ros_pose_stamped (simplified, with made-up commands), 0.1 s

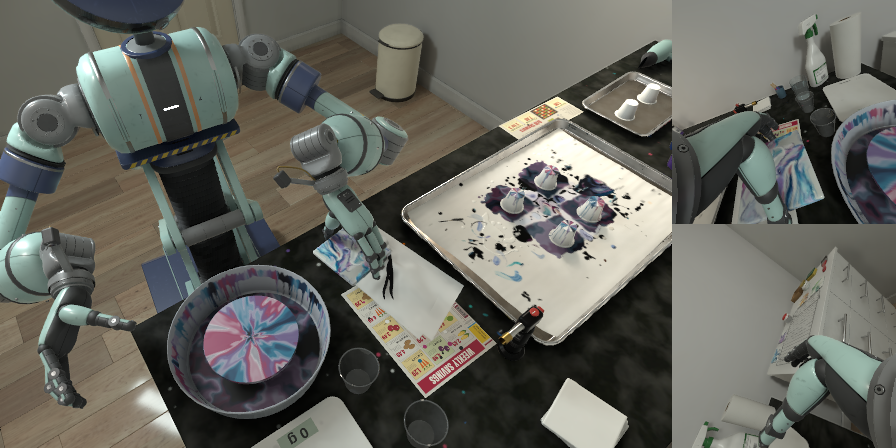R 603 -251 229, 86 50 -2, 49 -85 -20, 96, tips 15 -12 123, 21 106 124, 4 106 125, -13 107 122. L 563 176 149, 12 -15 -98, -93 -37 -6, 96, tips -5 12 119, 21 -122 114, 4 -108 125, -13 -109 121. Camera 1005 -86 846, -57 31 -76, 48 88 0
right_pose: {position: {x: 0.6026, y: -0.2508, z: 0.2287}, orientation: {x: -0.705, y: -0.115, z: -0.653, w: 0.250}}
right_gripper: {position: 0.0960}
right_thumb: {thumb_x: 0.0149, thumb_y: -0.0120, thumb_z: 0.1231}
right_index: {index_x: 0.0211, index_y: 0.1057, index_z: 0.1242}
right_middle: {middle_x: 0.0039, middle_y: 0.1063, middle_z: 0.1253}
right_ring: {ring_x: -0.0126, ring_y: 0.1067, ring_z: 0.1216}
left_pose: {position: {x: 0.5631, y: 0.1764, z: 0.1494}, orientation: {x: 0.823, y: -0.561, z: 0.089, w: 0.027}}
left_gripper: {position: 0.0960}
left_thumb: {thumb_x: -0.0049, thumb_y: 0.0118, thumb_z: 0.1185}
left_index: {index_x: 0.0210, index_y: -0.1218, index_z: 0.1139}
left_middle: {middle_x: 0.0040, middle_y: -0.1081, middle_z: 0.1246}
left_ring: {ring_x: -0.0130, ring_y: -0.1093, ring_z: 0.1212}

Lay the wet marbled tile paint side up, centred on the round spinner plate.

right_pose: {position: {x: 0.6027, y: -0.2507, z: 0.2289}, orientation: {x: -0.705, y: -0.115, z: -0.653, w: 0.250}}
left_pose: {position: {x: 0.5652, y: 0.1228, z: 0.1482}, orientation: {x: 0.791, y: -0.605, z: 0.087, w: 0.032}}
left_thumb: {thumb_x: -0.0051, thumb_y: 0.0065, thumb_z: 0.1199}
left_index: {index_x: 0.0208, index_y: -0.1223, index_z: 0.1142}
left_middle: {middle_x: 0.0040, middle_y: -0.1056, middle_z: 0.1253}
left_ring: {ring_x: -0.0127, ring_y: -0.1057, ring_z: 0.1224}
